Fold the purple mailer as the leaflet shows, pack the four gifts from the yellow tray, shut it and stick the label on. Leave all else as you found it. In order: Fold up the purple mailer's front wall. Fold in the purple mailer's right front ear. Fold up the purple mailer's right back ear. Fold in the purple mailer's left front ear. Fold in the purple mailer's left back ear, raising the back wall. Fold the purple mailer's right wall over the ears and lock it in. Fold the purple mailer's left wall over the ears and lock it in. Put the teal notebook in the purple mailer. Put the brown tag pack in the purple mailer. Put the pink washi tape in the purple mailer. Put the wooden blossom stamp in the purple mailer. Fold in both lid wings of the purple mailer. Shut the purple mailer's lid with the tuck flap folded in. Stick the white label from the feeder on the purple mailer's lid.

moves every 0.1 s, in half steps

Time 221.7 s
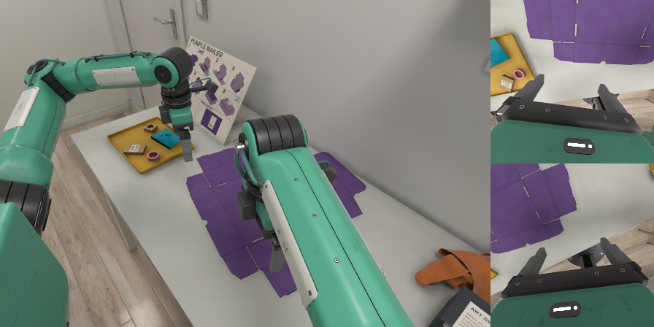C541 R511613327500600501533501406110e531573236 L462620404500600500534500406110e375587428

R498498497 L499498498
R499494498 L499494498
R499484498e499488503 L498484497e503484501
R498472497e501474502 L498470497e503470501
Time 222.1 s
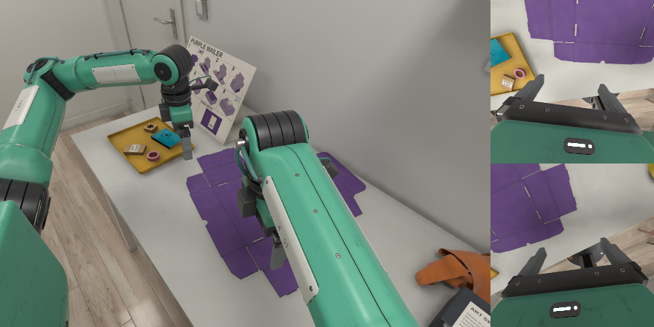C541 R511611327500600501533500406110e530571236 L462617404500600500534500406110e375586428

R498460497e501462502 L498458497e503458501
R500452496e499456503 L498450497e503452501
R501442497e497452502 L499442498e504448500
R499450498e499458503 L499452498e503456501
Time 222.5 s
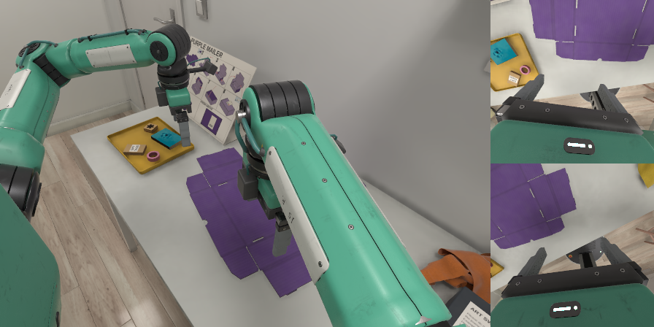C541 R511600327500600501533501406110e530561236 L462606404500600500534500406110e375576428

R498456497e499460503 L498456497e503456501
R498458497e501462502 L498458497e503456501
R498456497e499460503 L500454496e503454501
R498456497e499460503 L499456498e503456501
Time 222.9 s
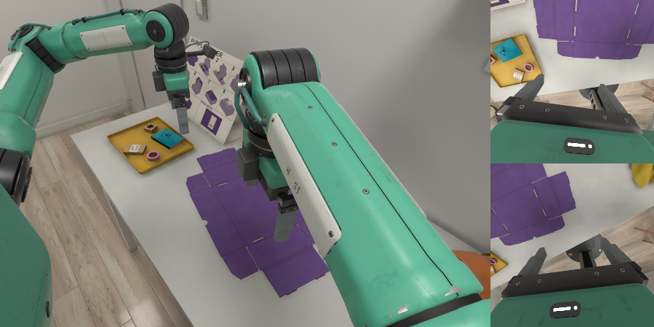C541 R511591327500600501533500406110e530552236 L462597404500600500534500406110e375567428

R498456497e499460503 L499456498e503458501
R499458498e499460503 L498456497e503458501
R499462498e499462503 L498460497e502458499
R498464497e501466502 L498462497e502460499
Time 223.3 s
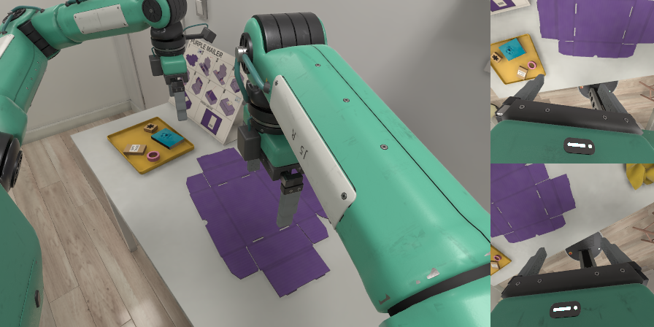C541 R511582327500600501533500406110e530543236 L462588404500600500534500406110e375558428

R498464497e501466502 L498464497e503462501
R500470496e503468501 L499470498e501464502
R500482496e501482502 L499482498e499476503
R499494498
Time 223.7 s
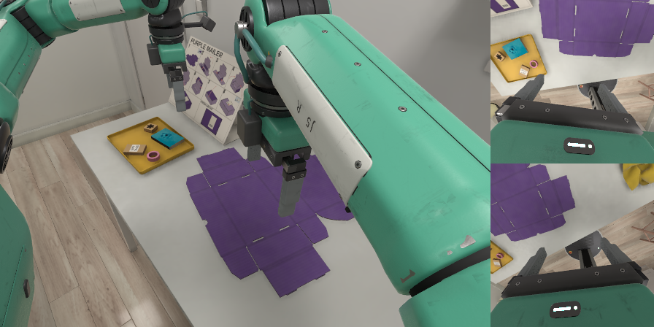C541 R511577327500600501533500406110e531536236 L462584404500600500534500406110e375551428

hold
hold
hold
hold
hold
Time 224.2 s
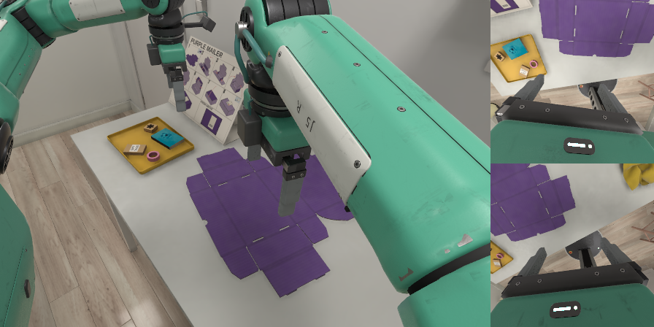C541 R511577327500600501533500406110e531536236 L462583404500600500534500406110e375551428

R494498499502500503500
R488500503504502507500e500500500
R480500505507504512500e501500494
R472500508511506517500e503506493
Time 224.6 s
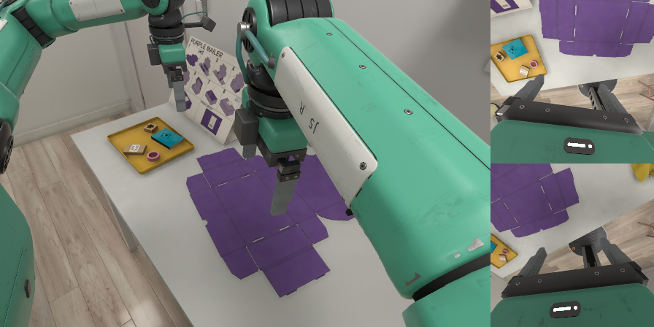C541 R508577329493600505531507405110e531536236 L462584404500600500534500406110e375551428

R462498512512508523500e505508492
R456496516515512528500e505508492
R451490519517514534500e506510487
R445484522517516539500e506512487
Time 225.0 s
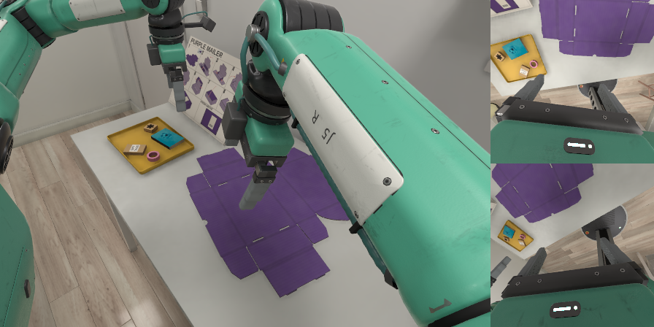C541 R498576333472594518518523405110e532538233 L462584404500600500534500406110e375551428

R443474526518520543500e507512484
R441464527519526549500e508514479
R444452530519530557500e507510477
R452440532516534560500e507512477
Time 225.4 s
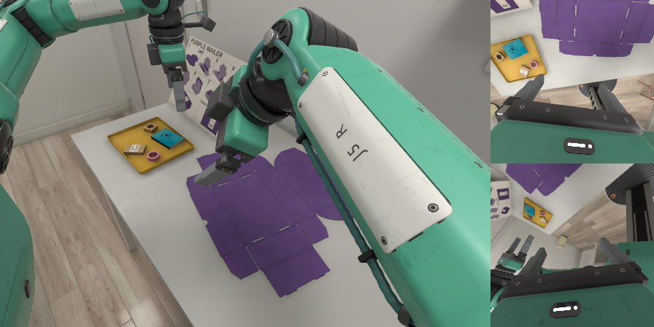C541 R486568340444574538487537408110e533539228 L462583404500600500534500406110e375551428

R462428533516538563500e509518476
R477420535513542570500e509522473
R494414536510544576500e508520471
R518410536506548578500e507518470
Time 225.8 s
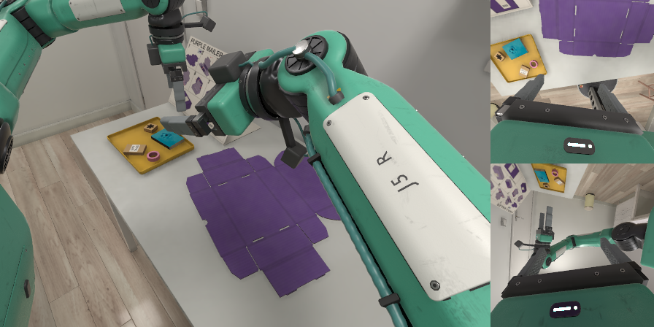C541 R482550349431534564441524423110e535542222 L462583404500600500534500406110e375551428

R543412535503552581500e507520470
R566422530499556585500e506522468
R589436525494558589500e506524468
R608456518491558588500e504520469
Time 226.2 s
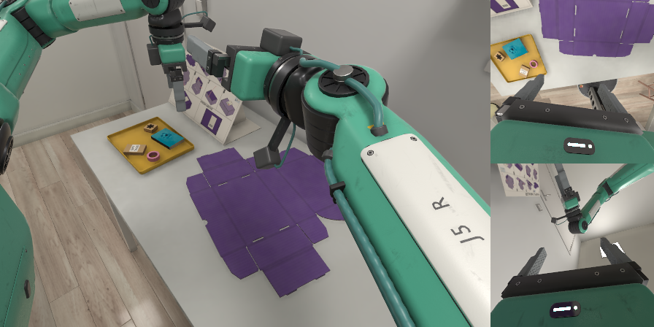C541 R499535355454497589415473455110e536546215 L462583404500600500534500406110e375551428

R623480508488558587500
R633510497482558589500
R633536483480558588500e502518468
R629564469476560586500e502520468
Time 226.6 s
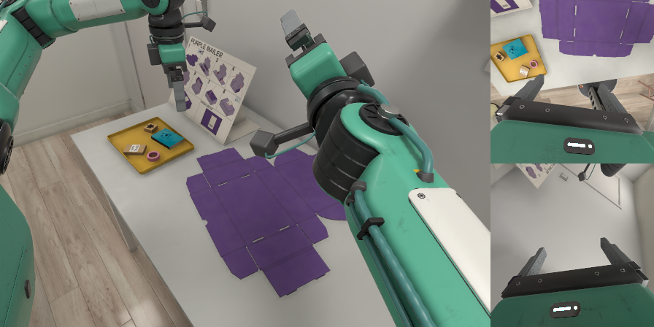C541 R528540354502496600443418497110e536549207 L462583404500600500534500406110e375551428

R616588456474558582500e501520471
R599606440470556580500e499516472
R581620426466556578500e498514471
R558626415465554572500e497512473
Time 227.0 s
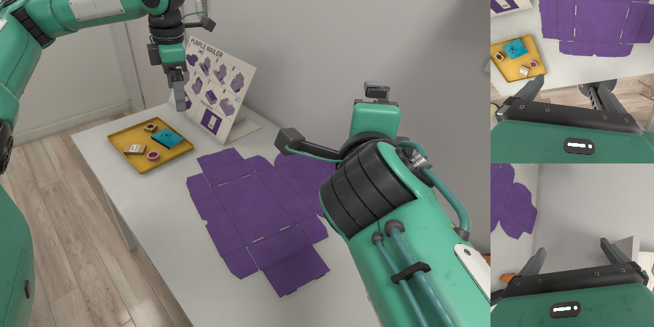C541 R549564341536531588506405531110e536553199 L462584404500600500534500406110e375551428

R535628405461550567500e497510476
R512622398459546563500e497508476
R494614393459544559500e497510476
R477602392460540553500e496510479
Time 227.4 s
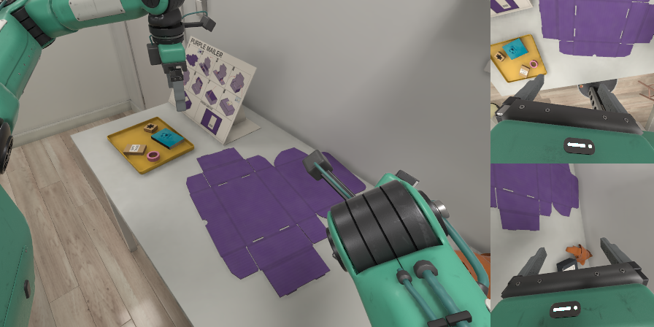C541 R551591318538571559560433544110e535556193 L462583404500600500534500406110e375551428

R466588392460536549500e496510479
R459572396459530544500e497508483
R456558403461526539500e498508485
R454546411465522534500
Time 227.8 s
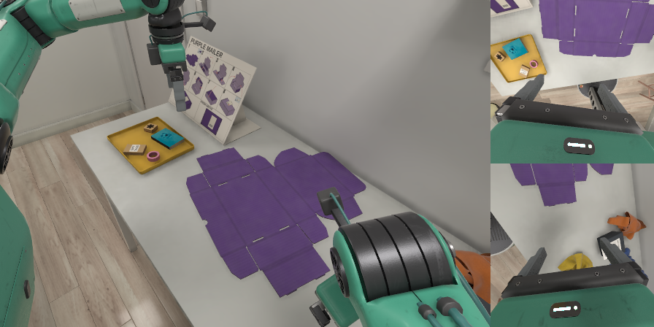C541 R542607296520594528586469541110e534558188 L462583404500600500534500406110e375551428

R456534419469518529500
R460522428473514524500
R465514440475512520500
R470510452479510515500e500506496
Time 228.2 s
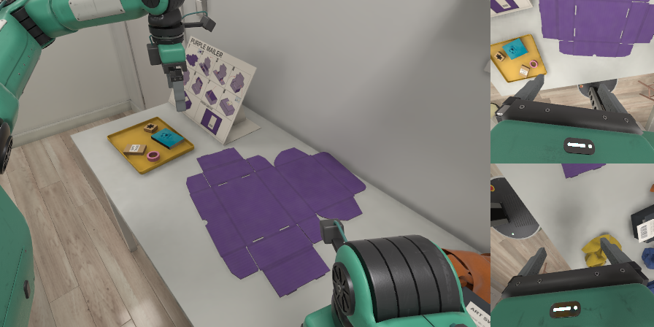C541 R534612282505600506593493535110e533558184 L462583404500600500534500406110e375551428

R478506464486506511500e500512496
R487502475491504508500
R493500485495502503500
hold
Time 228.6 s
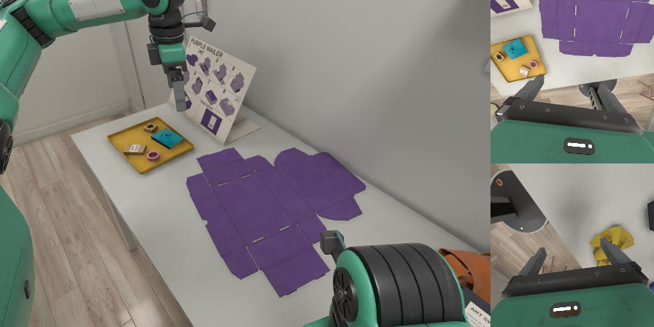C541 R531613277500600500595500533110e533560183 L462583404500600500534500406110e375551428

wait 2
R499498498
hold
R498496497
hold
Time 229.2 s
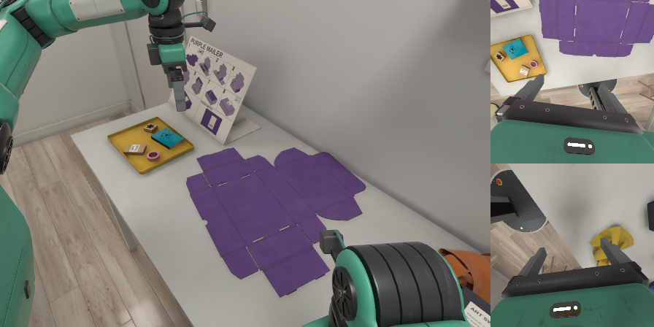C541 R531612277500600500594500533110e533560183 L462583404500600500534500406110e375551428

R498498497
hold
hold
B500502501
B500509504
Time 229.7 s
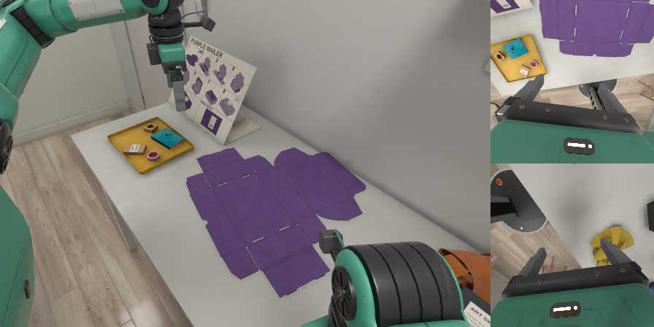C541 R531612278500600500594500533110e533560184 L462583404500600500534500406110e374551428

B501522509
B501536514
L495504510 B501547519
B501555522
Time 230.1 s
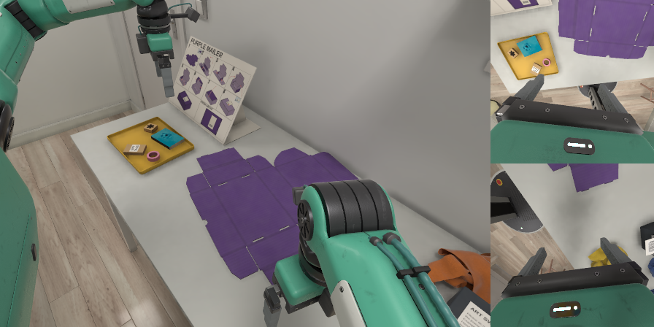C541 R525613301500600500593500538110e532560203 L450583423500600500539500408110e363552440

B501559524
B501559523
B501556523
B501550520
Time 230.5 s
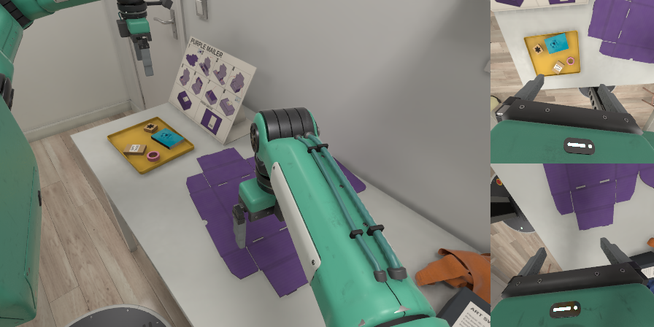C541 R513612334500600500590500544110e528559237 L429584451500600500545500411110e342551462

B501540517
B501528512
B501515506
hold
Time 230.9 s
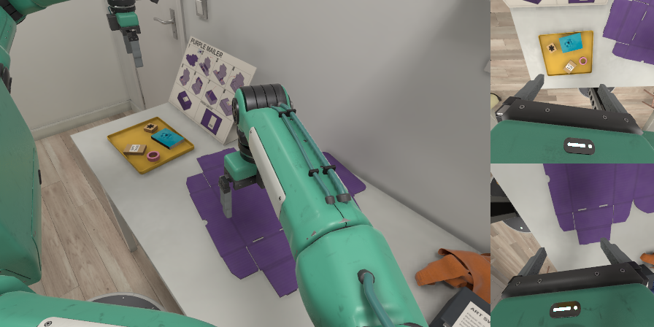C541 R508612347500600500588500547110e524560254 L421584462500600500548500412110e331551472

hold
hold
hold
hold
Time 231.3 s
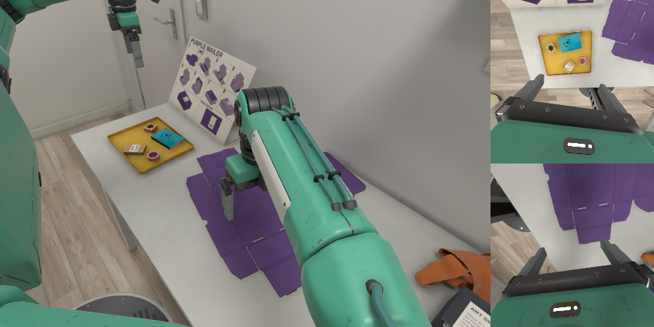C541 R509612346500600500588500547110e525560254 L421583461500600500548500412110e331551472

hold
hold
hold
hold
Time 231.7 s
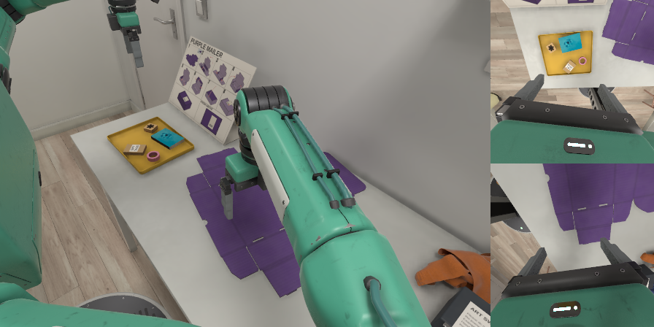C541 R509612347500600500588500547110e525560254 L421583461500600500548500412110e331551472

hold
E490501
E465504
E434507
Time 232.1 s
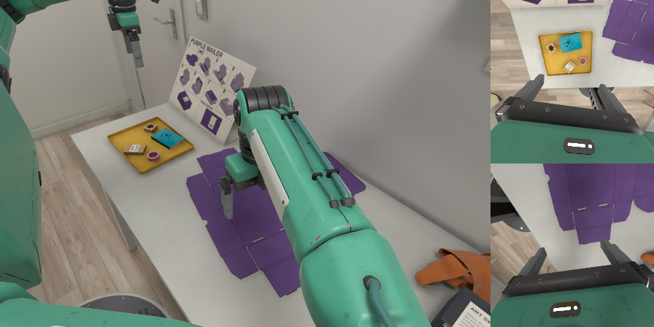C541 R508612347500600500588500547110e525560254 L421583461500600500548500412110e331551472

E413510
E411510
E432507
hold
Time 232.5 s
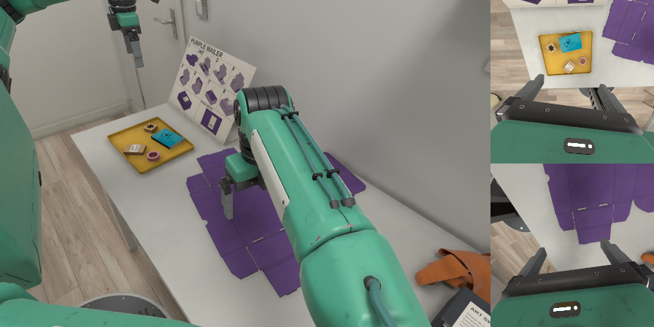C541 R509612347500600500588500547110e525560254 L421583461500600500548500412110e331551472

hold
hold
hold
hold
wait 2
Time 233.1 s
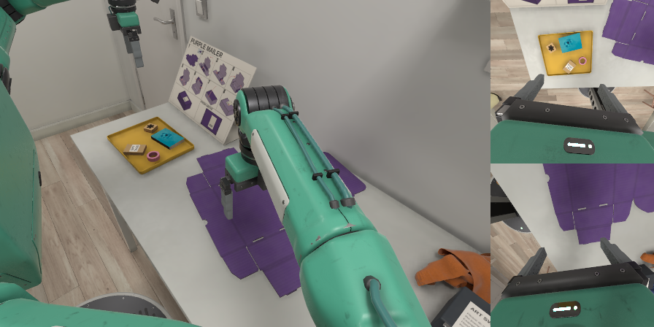C541 R508612347500600500588500547110e525560254 L421583461500600500548500412110e331551472

R500498497500500500460 L525514482500512497482
R500498497500500500460 L552532466498526493500e541482511
R500500497500500500460 L573544454496534492500e558478515
R500500497500500500476 L585552449498540490500
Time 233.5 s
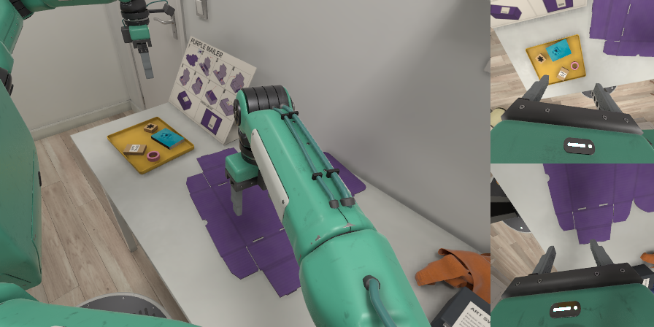C541 R509612347500600500588500547070e525560254 L434591454504600498529497404092e339548474

L589554444496544489500
L590556443496544489500
L589556444496544486500
L589556444496544486500e597482503
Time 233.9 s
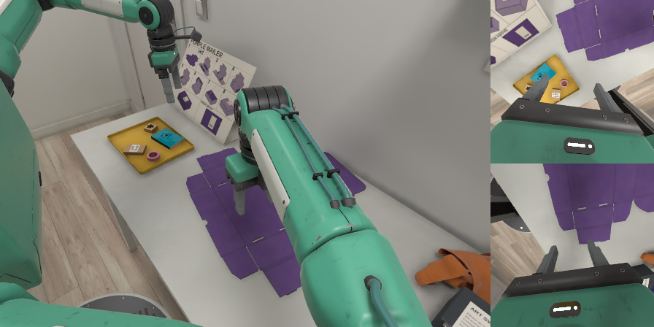C541 R509612347500600500588500547060e525559254 L454604443511599493495493400092e357541476

L589556444496544489500e601486501
L590554445496544489500e608496497
L590556445496544486500e605510494
R497502500 L589556444496544486500e603518490
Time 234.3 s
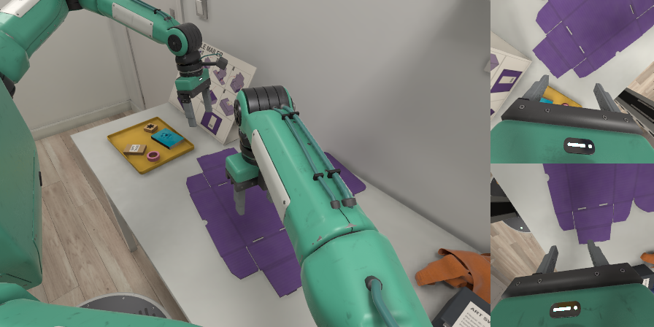C541 R509613347500600500588500547060e525559254 L474617431515598486462493408092e380540475

R483522511501500498500 L588554446498544487500e604524485
R468548525503500497500 L588554446498544487500e602532481
R456570536503500497500 L589556447495544488500e602540476
R448582543503502497500 L588558449495544488500e597548472
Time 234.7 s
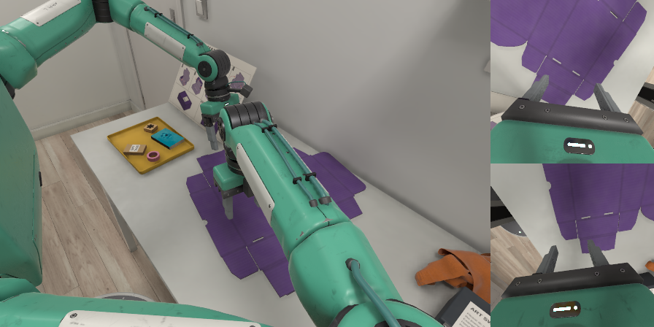C541 R501625353502600501589497546060e526564261 L493630419516596478433494426092e402546471

R444588544501502496500 L588556449498544487500e592554468
R446586546502500494500 L585558449498542487500e589558463
R447588544 L579564449496538489500e586564457
R453588544503500497500 L569570456498530490500e572564458
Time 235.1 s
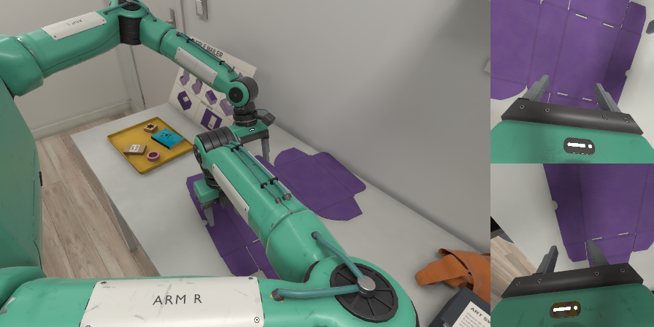C541 R490645363505600502589494546060e525575276 L512644408515594470413498450092e421558463

R465580536 L548574467500516494500
R478564526 L527566481
R488538514 L512540489
hold
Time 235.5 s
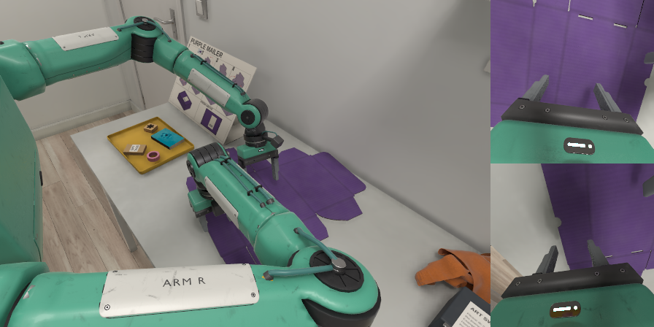C541 R486657369506600503589493546060e523584285 L517656405515594470411499454092e430568458

hold
hold
hold
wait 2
L497496500
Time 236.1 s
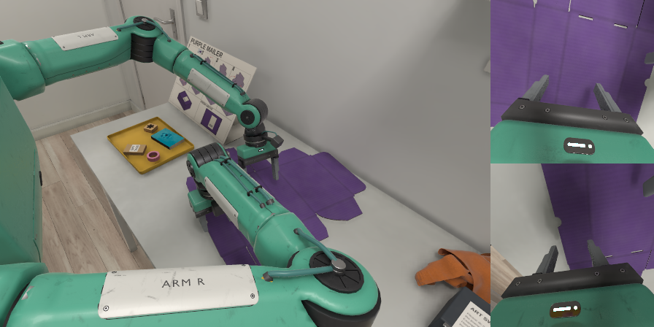C541 R486657369506600503589493546060e523584284 L517656405516594470412500453092e430568458

hold
hold
L498498499500502500500
hold
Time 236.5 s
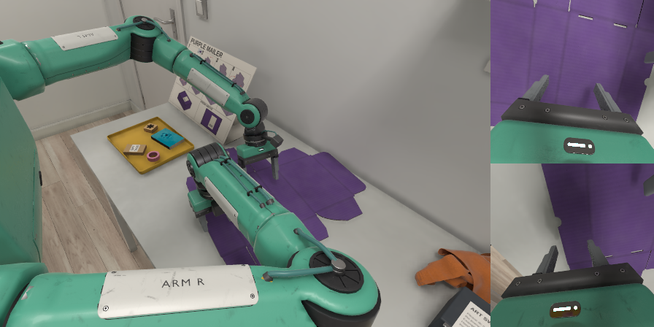C541 R486657369506600503589493546060e523584284 L517655405515594470411500454092e429568458

R497510500 L498510496
R494530500 L498530493
R494538500 L498538493e512522489
R497530500 L498534496e512516489
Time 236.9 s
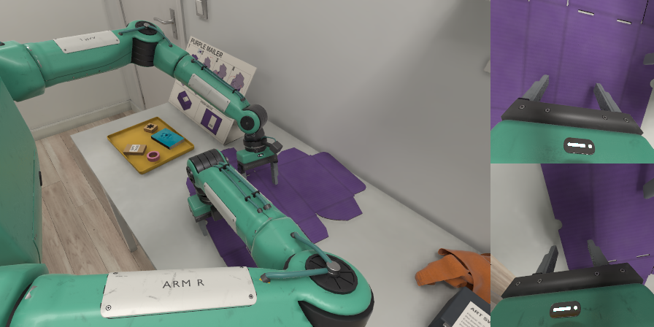C541 R485662369506600503589493546060e522587285 L517661404515594470411500454092e430571457

R498522499 L498524499e505518494
R498520499 L497524500e505520494
R498516499 L497518500
L496518499
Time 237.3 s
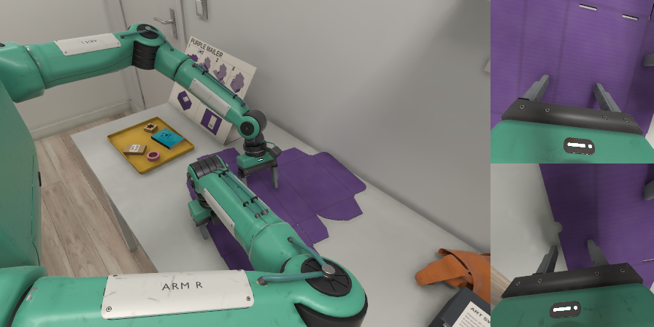C541 R485666369506600503588493546060e522589285 L517664404516594470411500454092e431573456

hold
hold
R506504502 L496522499
R513500506 L496524499
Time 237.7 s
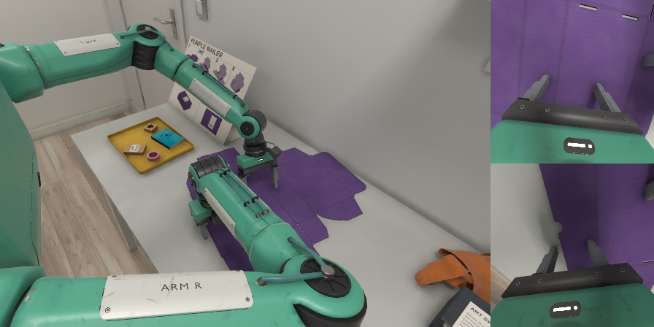C541 R485666369505600502588495546061e522589286 L517664404516594470411500454092e431573456

R519500508503500497500
R518498510
R515498507
R509494505
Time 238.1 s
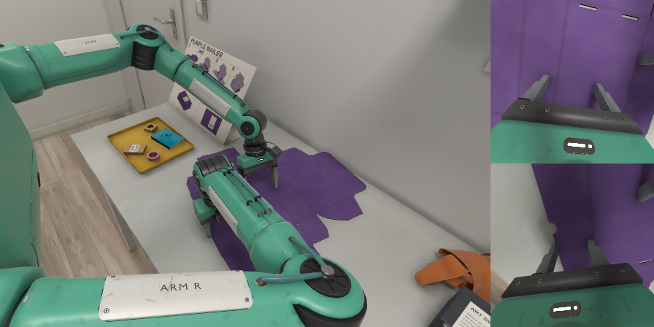C541 R488666370505600503588494546061e522589286 L517664404516594469411500454092e431573456

R510486506
R510478506
R513472506
R516468509
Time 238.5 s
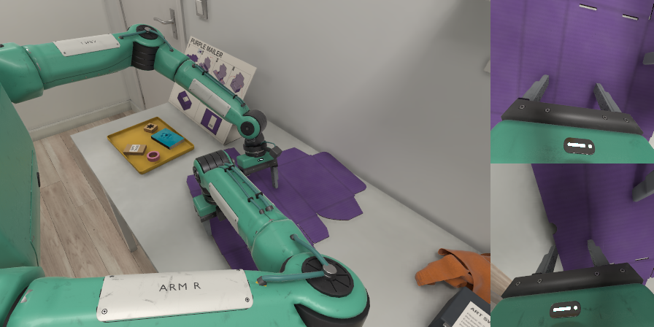C541 R488662370505600503588494547061e522587285 L517664404516594469411500454092e431573456

R521462512e506472500 L496524499502500501500
R528458516e506466502
R528460516
R530462517
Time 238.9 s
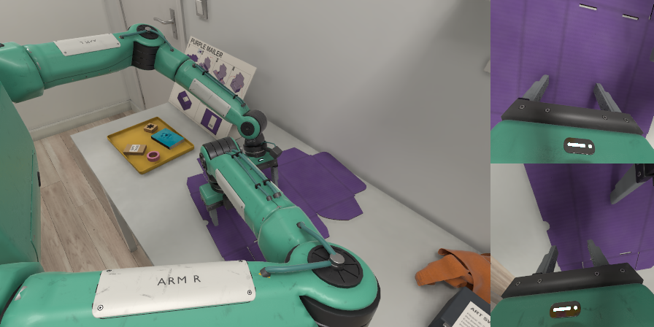C541 R493654373506600503588493546060e523581286 L517664404516594470411500454092e431573456

R539468519 L494524500
R544476522
R547486524
R548496527
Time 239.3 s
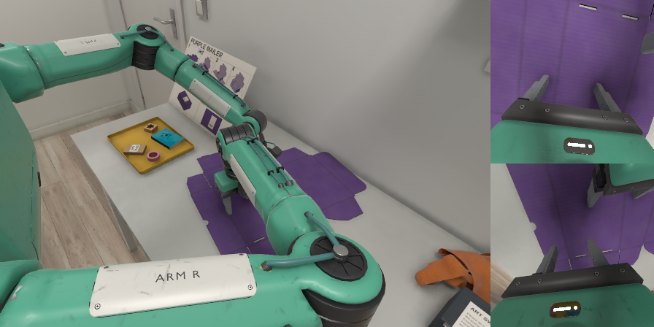C541 R502649378506600503588493546060e524578287 L517664404516594470411500454092e431573456

R545506525
R540514521
R534520518
R527520515
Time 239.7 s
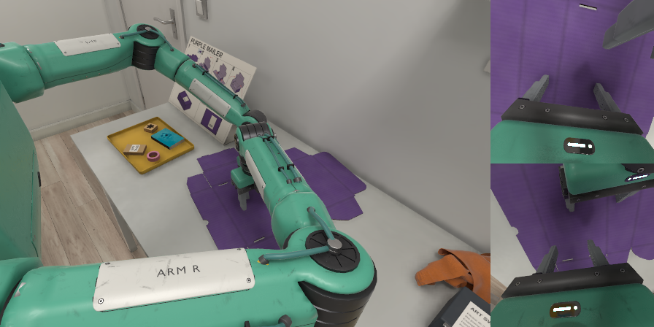C541 R511652382506600503588493546060e523580290 L517664404516594470411500454092e431573456

R515512507
hold
R500500500
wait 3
R500500500
R499502502
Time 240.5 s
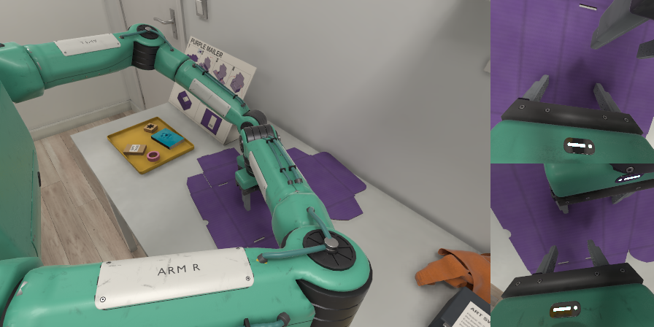C541 R513653383506600503588493546060e522581290 L517664404516594470411500454092e431573456

hold
R500500500
hold
hold
R491480495e503486497
